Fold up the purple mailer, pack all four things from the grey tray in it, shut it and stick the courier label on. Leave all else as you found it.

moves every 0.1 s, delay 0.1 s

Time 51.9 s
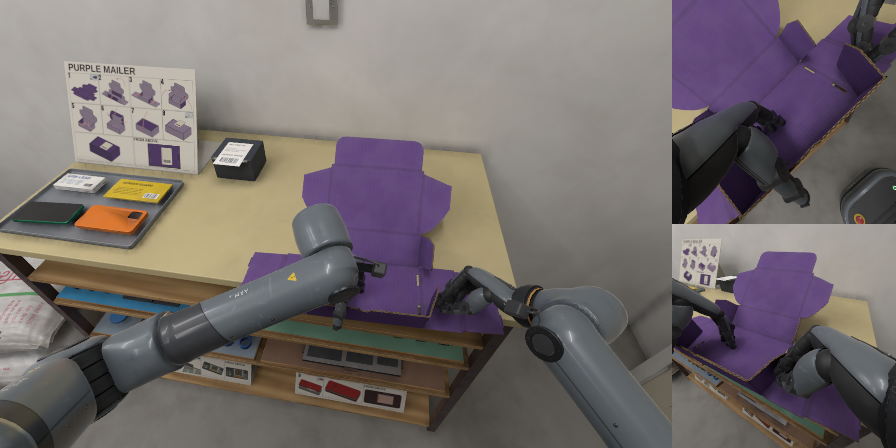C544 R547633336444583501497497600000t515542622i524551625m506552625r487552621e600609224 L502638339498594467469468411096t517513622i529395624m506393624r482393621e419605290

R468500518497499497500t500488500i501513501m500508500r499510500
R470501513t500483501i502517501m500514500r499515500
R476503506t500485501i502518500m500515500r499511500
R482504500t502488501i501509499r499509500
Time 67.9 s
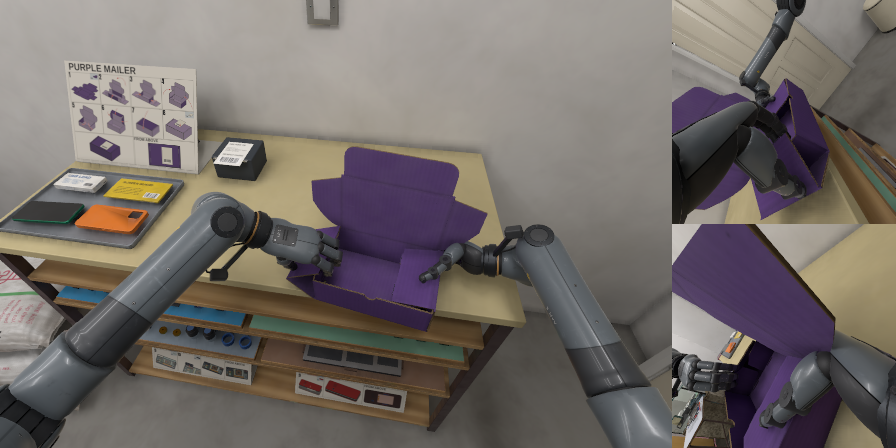C544 R537631360406519470475525594096t517490622i529601625m506606625r482606621e588609262 L487629354527591531404522520063t516504623i526429624m506421624r485426621e405606275

Rt496503500i499491502 L511515499501500500500t502480500i500499500
Rm500498501 L510514499499502497500t502479500i500501500
Lt502477500i500502500
R501502502500500500500m500498500r500498500 L501501502500500500500t502476500i500502500m500501500
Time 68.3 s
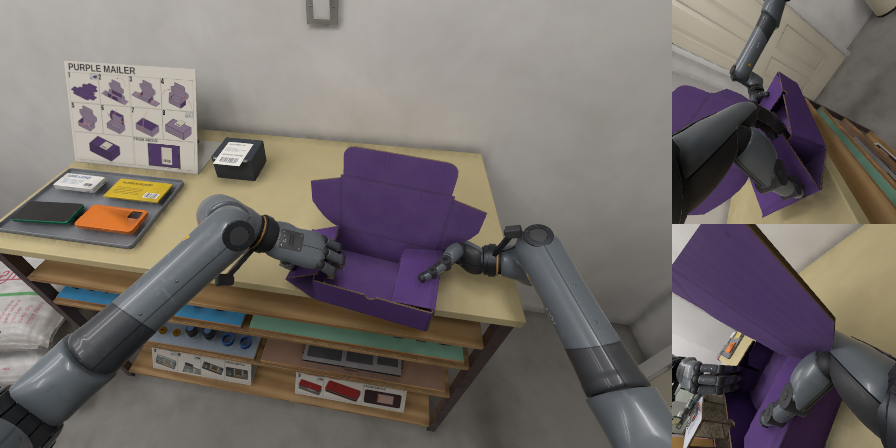C544 R536630360406519470475525594096t517491622i529601625m506606625r482606621e588609262 L487630354521591536403515518064t515505623i526427624m506420624r485426621e405606274

R501502502m500498500 Lt503475500i500502500
Rt497502500m500499499 Li500498500r500499500
Ri500497500m500502499r500502500 Lt501488499i500496500m500501500r499495500
Rt498502500m500503499 Lt501487499i500497500m500501500
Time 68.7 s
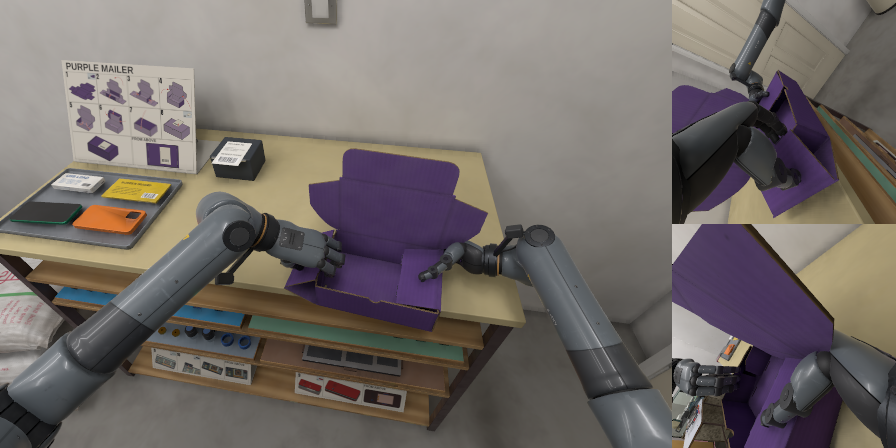C544 R537630360406519471476525594092t516492622i528596626m506604625r482604621e587609261 L487630354519591537403513518048t516489623i526428624m506421624r485425621e404605274

Rt499502501r500502500 Lt501498501i501494501m500499501
R498502500i500495501 L500504500t502500501i501493501m500497501r500497500
Rt500501500 L501505500
R499501500 L503509499498501497500
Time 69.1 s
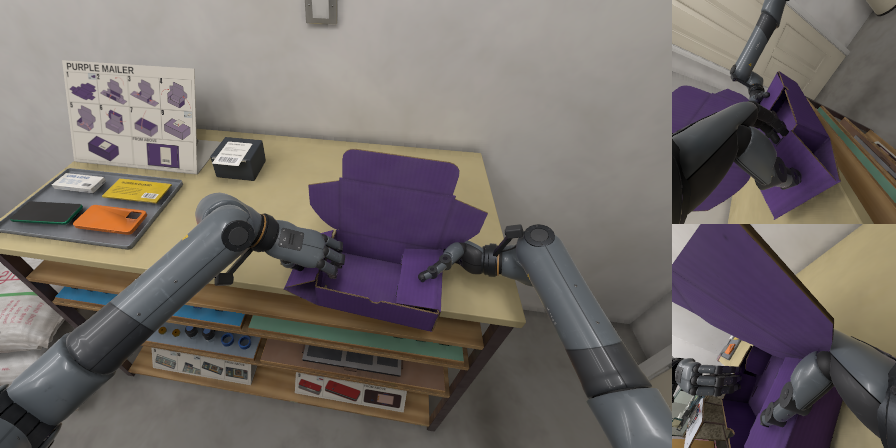C544 R536630360406518471476525594094t516492622i528597626m506607624r482607621e587609261 L487630354520591536403514518053t516490624i527421625m506420625r484420621e404606274

L507514496497503494500
L507513496497502495500t502493500
Lt502491500
Rt500501501i500497501 Lt502491500
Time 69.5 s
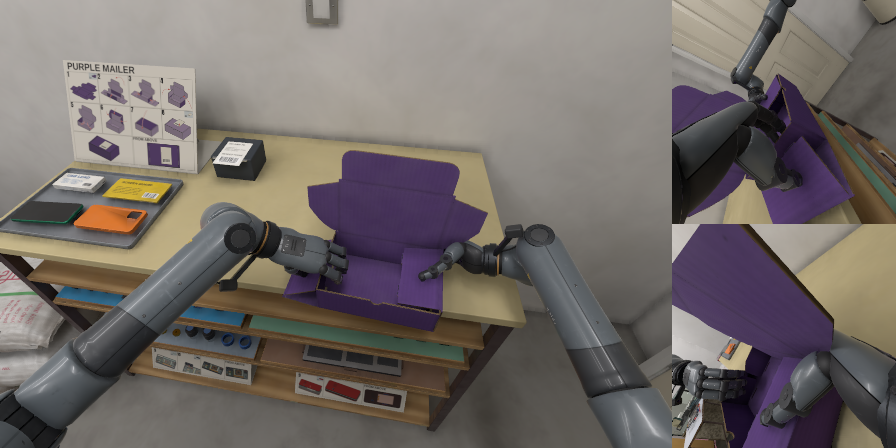C544 R537630360406519471476525594093t517492622i528595626m506607624r482607621e588609261 L489633353526591533404520520057t516492624i527419625m506419625r484419621e405607273

L500502500500501499500
Ri500498500 Lt502492499
Ri500500499
Rt499501500i500501500 L500502500
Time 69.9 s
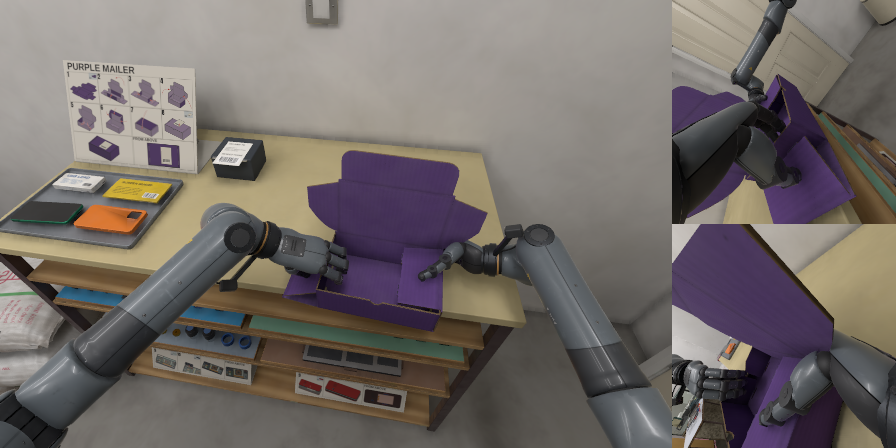C544 R536630360406519471476525594093t518491623i528595626m506607624r482607621e587609261 L489634353526591533404520520051t517487624i527419625m506419625r484419621e405607273

Ri500501500
L500502499
Ri501505499 Lt502497500
Ri501507498 Lt502498500
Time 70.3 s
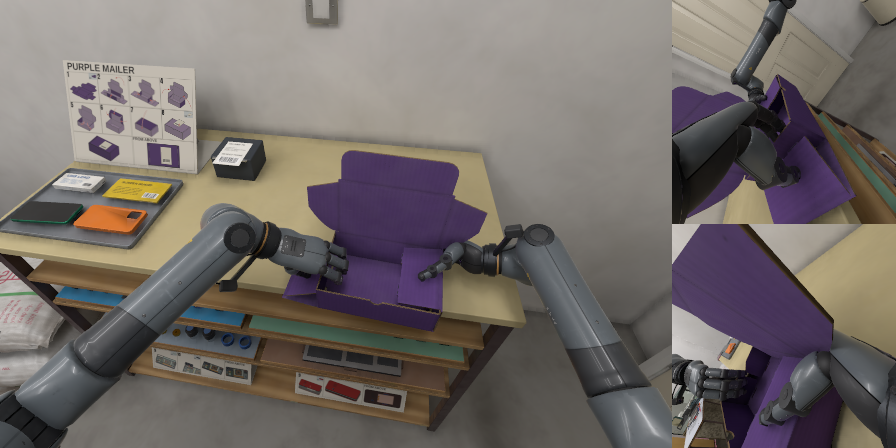C544 R536630360406519470475525594094t518492623i528598626m506607624r482607621e587609261 L489634353526591533404520520050t517485623i527419625m506419625r484419621e405607273

Ri501507498
Ri500505498 Lt501499501
Ri500503499
hold
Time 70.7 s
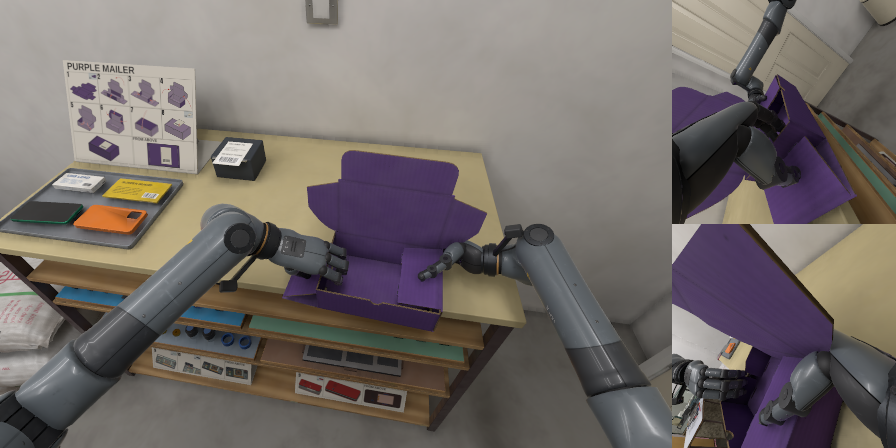C544 R536631360406519470475525594096t518492623i529605623m506607624r482607621e587608261 L489634353526591533404520521050t517486624i527419625m506419625r484419621e405607272

Lt501500500
hold
hold
Lt501501500
hold
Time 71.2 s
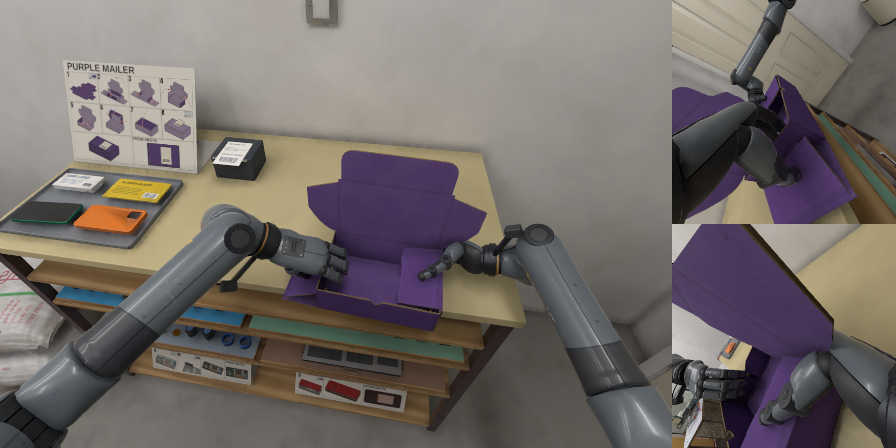C544 R536631360406519470475525594096t518492623i529606623m506607624r482607621e587608261 L489634353526591533404520520051t517486624i527419625m506419625r484419621e405607272

Rt498500499
hold
Lt501501500
Rt498501500
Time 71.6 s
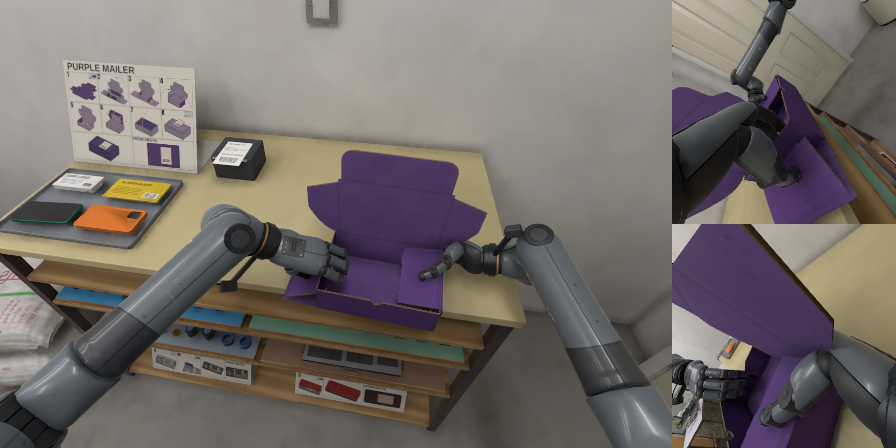C544 R536631360406519470475525594096t518492622i529606623m506607624r482607621e587608261 L489634353526591533404521520051t517487624i527419625m506419625r484419621e405607272

hold
hold
Rt497502501
Lt501501500
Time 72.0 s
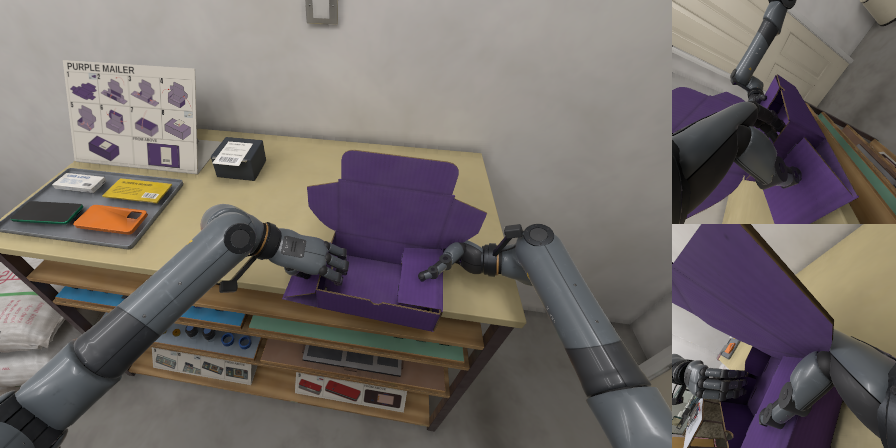C544 R536631360406519470475525594096t518492622i529606623m506607624r482607621e587608261 L489634353526591533404521520052t517487624i527419625m506419625r484419621e405607272

hold
hold
hold
Rt498501500 Lt500501500
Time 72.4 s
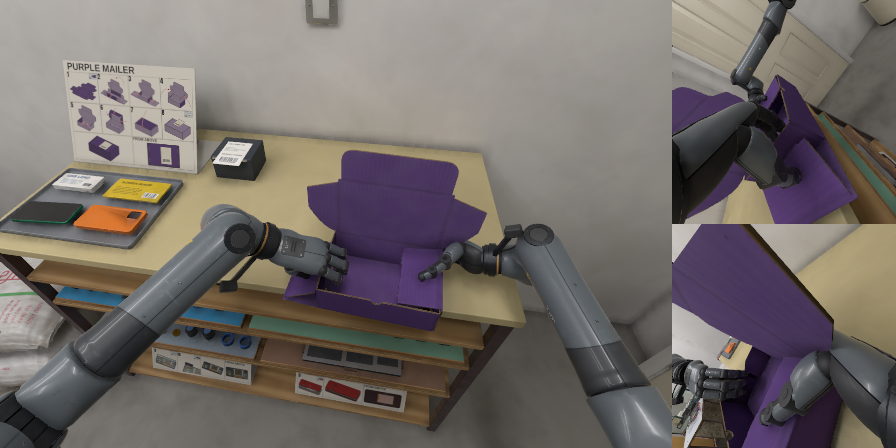C544 R536631360406519470475525594096t517492623i529606623m506607624r482607621e587608261 L489634353526591533404521520052t517488624i527419625m506419625r484419621e405607273

hold
hold
hold
Lt500500499
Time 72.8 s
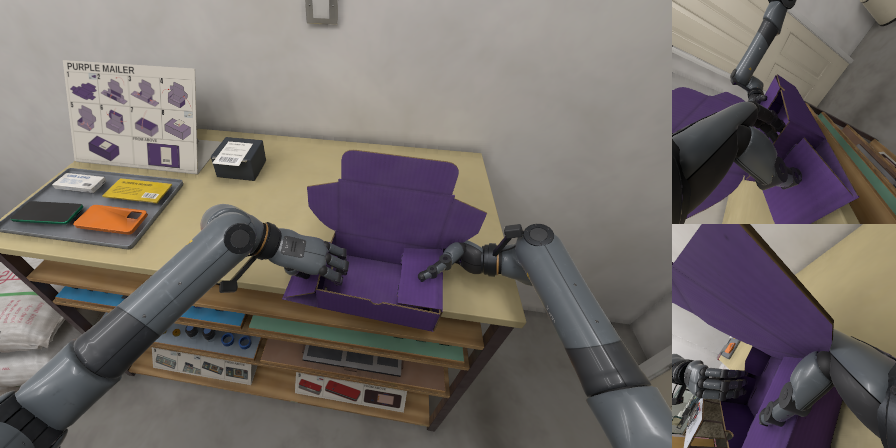C544 R536631360406519470475525594096t517492622i529606623m506607624r482607621e587608261 L489634353526591533404521520053t517488624i527419625m506419625r484419621e405607272

hold
Lt500499500
hold
hold
Lt500498500
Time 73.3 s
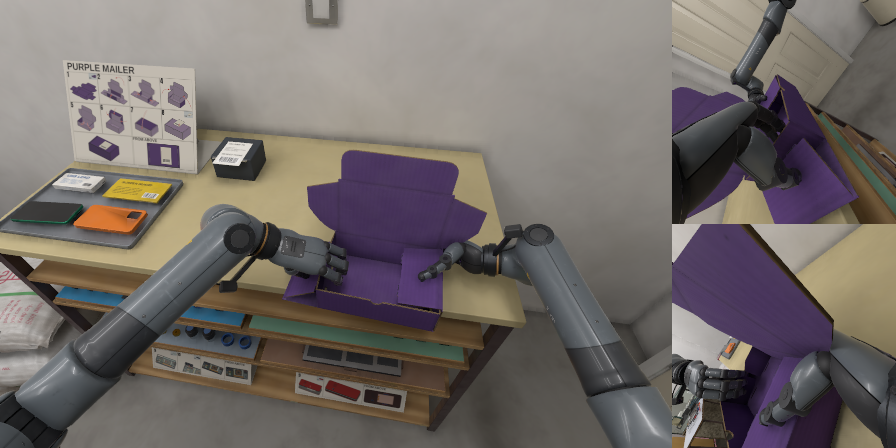C544 R536631360406519470475525594096t517492622i529606623m506607624r482607621e587608261 L489634353526591533404520520053t517488624i527419625m506419625r484419621e405607272

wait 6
Lt501498501
hold
Lt501497501
hold
hold
hold
Lt500497499
hold
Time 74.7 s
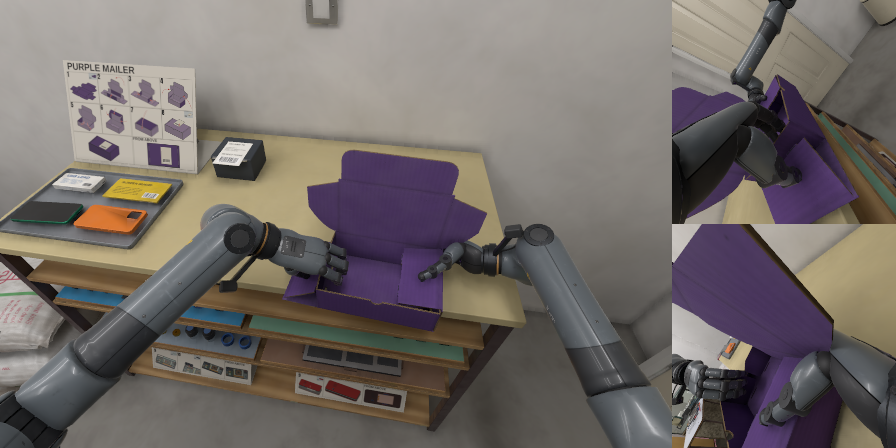C544 R536631360406519470475525594096t517492622i529606623m506607624r482607621e587608261 L489634353526591533404520520052t517488624i527419625m506419625r484419621e405607272

Rt499501500
hold
hold
hold
hold
Lt501498500
hold
hold
hold
Rt498501500
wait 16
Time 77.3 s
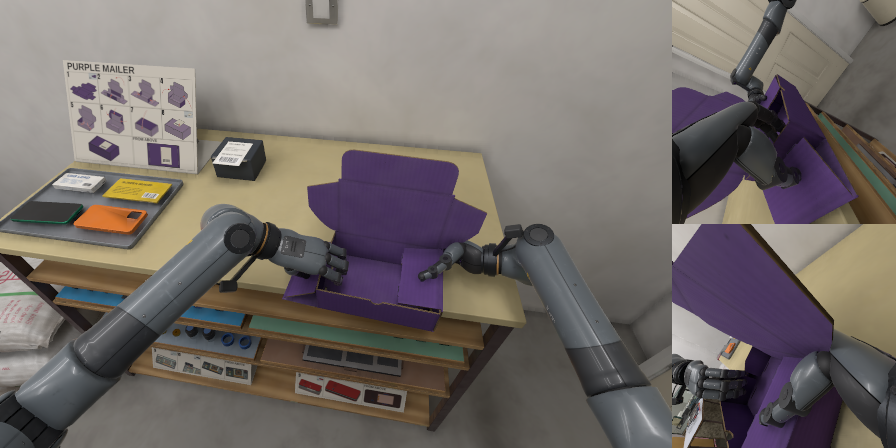C544 R536631360406519470475525594096t518492622i529606623m506607624r482607621e587608261 L489634353526591533404520520052t517487624i527419625m506419625r484419621e405607272

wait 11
Lt501499501
hold
hold
hold
Lt500499500
Lt500499499
hold
hold
hold
Lt500498500
hold
hold
hold
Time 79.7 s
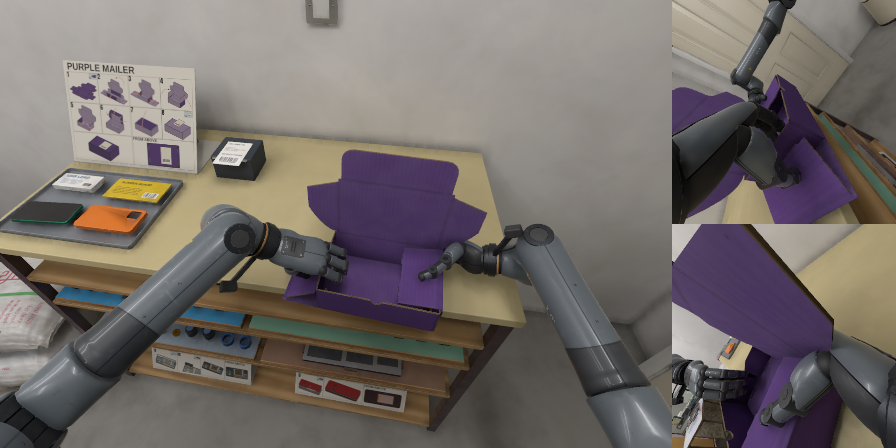C544 R536631360406519470475525594096t518492622i529606623m506607624r482607621e587608261 L489634353526591533404521520052t517488623i527419625m506419625r484419621e405607272

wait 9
Lt501499500
Rt497501500
hold
hold
hold
hold
hold
Rt498501500
hold
hold
hold
L499490500
L498480500
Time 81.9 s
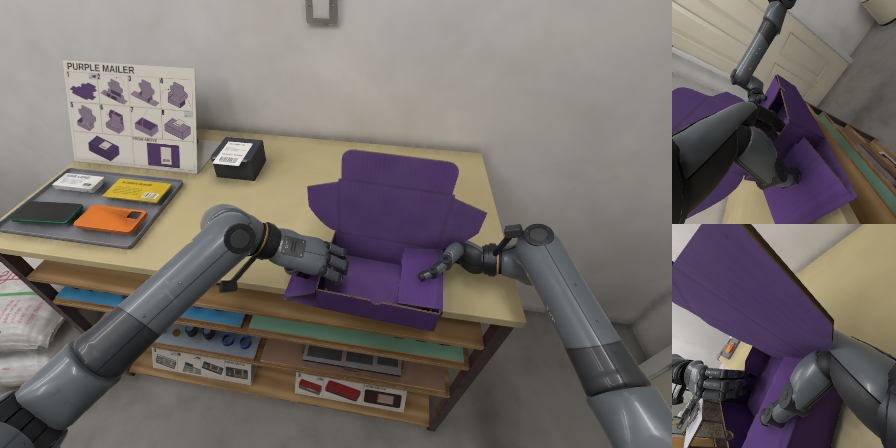C544 R536631360406519470475525594096t517492622i529606623m506607624r482607621e587608261 L489634353526591533404521520052t517488623i527419625m506419625r484419621e405607272

L494471499
L490465497
L483463495t500499500
Rt499501500 L478465494t499500500
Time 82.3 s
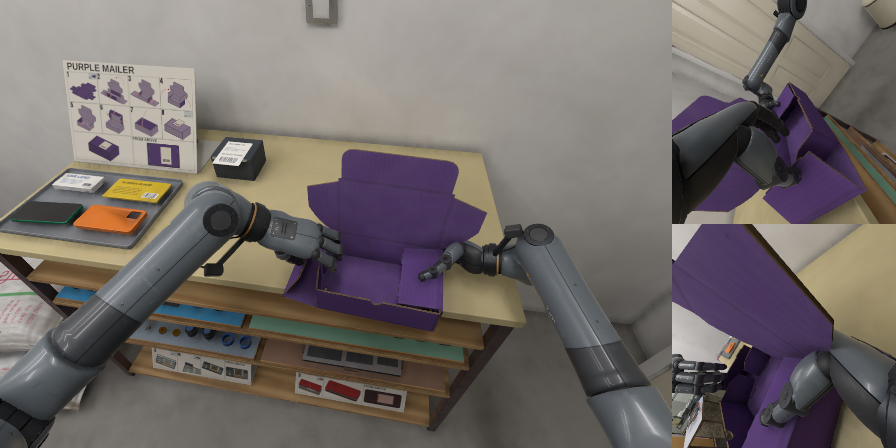C544 R536631360406519470475525594096t517492622i529606623m506607624r482607621e587608261 L484618351527591533404521520051t517487623i527419625m506419625r484419621e401603274

L480471494
L485478495
L492488498
L497497500
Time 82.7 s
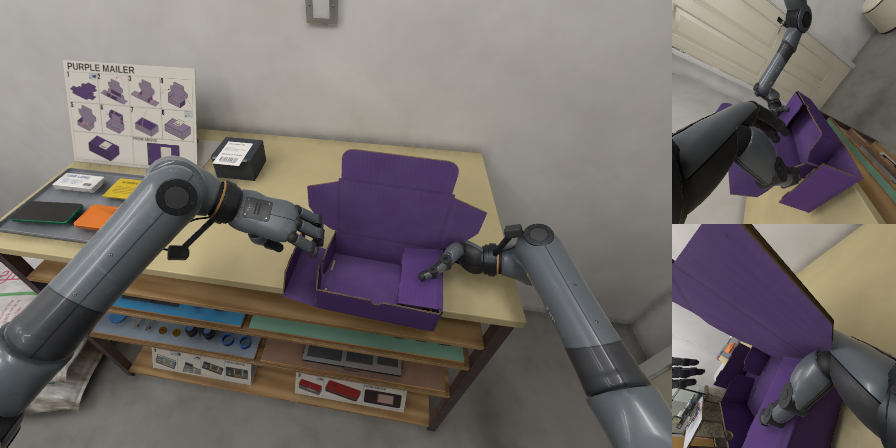C544 R536631360406519470475525594096t518492622i529606623m506607624r482607621e588608261 L478608349527590533404521521052t517487623i527419625m506419625r484419621e397600273

hold
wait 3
L500499500
L500498499
hold
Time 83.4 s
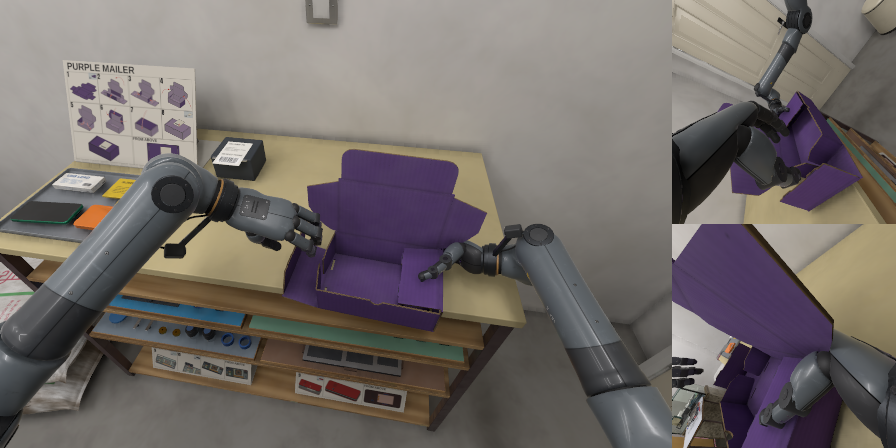C544 R536631360406519470475525594096t518492622i529606623m506607624r482607621e587608261 L478608349527591533404521521052t517487623i527419625m506419625r484419621e397600273

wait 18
Rt498502500
hold
hold
hold
Rt498501501
hold
hold
hold
hold
hold
hold
hold
Rt498501499
hold
hold
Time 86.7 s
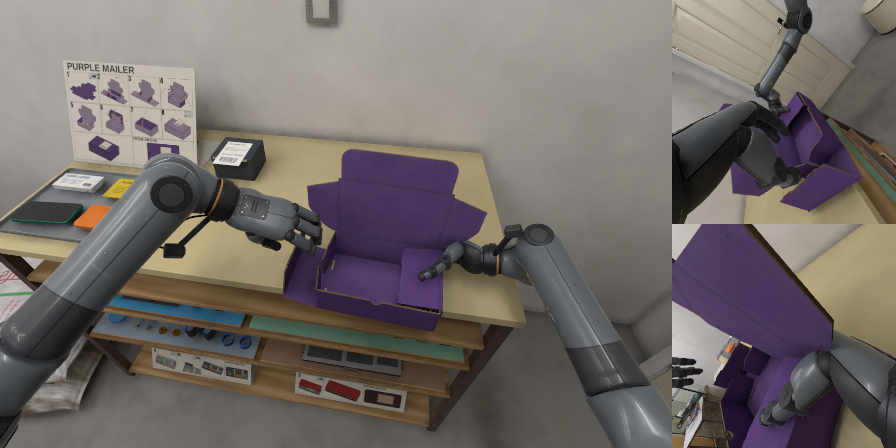C544 R536631360406519470475525594096t518492622i529606623m506607624r482607621e587608261 L478608349527591533404521521052t517487623i527419625m506419625r484419621e397600273

hold
hold
hold
hold
Rt497500500
hold
hold
hold
hold
hold
Rt498501500
hold
hold
hold
hold
hold
hold
hold
hold
hold
hold
hold
hold
hold
hold
Rt499500500
hold
hold
hold
hold
hold
hold
Rt498501500
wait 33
L498501501498501498500t500503500i500498500m500498500r500498500
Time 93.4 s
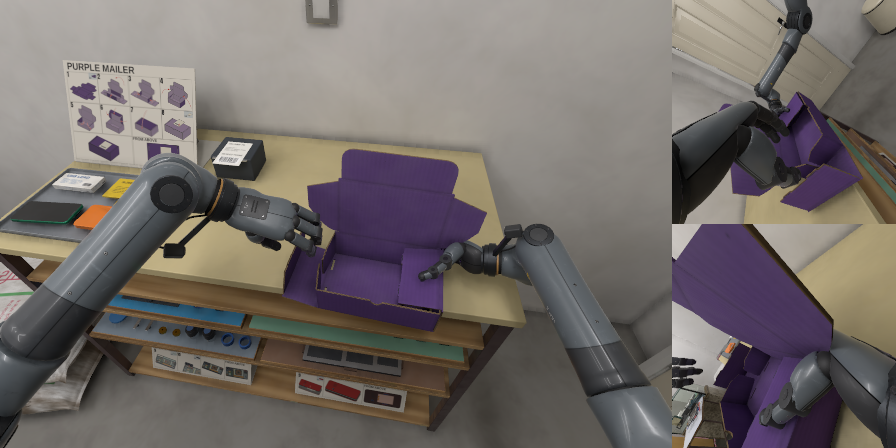C544 R536631360406519470475525594096t518492622i529606623m506607624r482607621e587608261 L478608349527591533404521521052t517487623i527419625m506419625r484419621e397600273

Rt497501500 L496502503496502496500t500508500i501493500m500492500r499492500
L494502506495502493500t500513500i501487500m500487500r499487500
L493503507494503491500t500517500i502484500m500484500r499484500
L492505508492504490500t500517499i502484499m500483500r498483500
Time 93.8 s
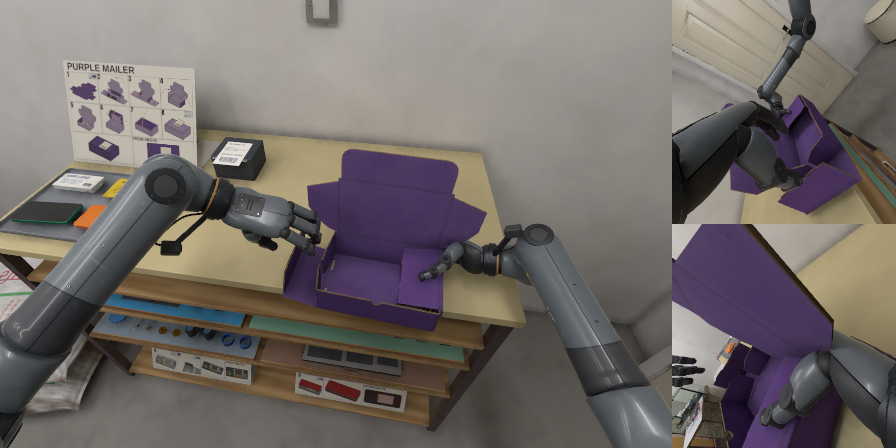C544 R536631360406519470475525594096t517492622i529606623m506607624r482607621e587608261 L476608350533590528406528521066t517494624i527412625m506412625r484412621e397600273

L491505509491505489500t500513498i501488498m500486499r499489500
Rt498501500 L490506510490505488500r499492499
L490506510490505488500
L490506510491505488500m500499500
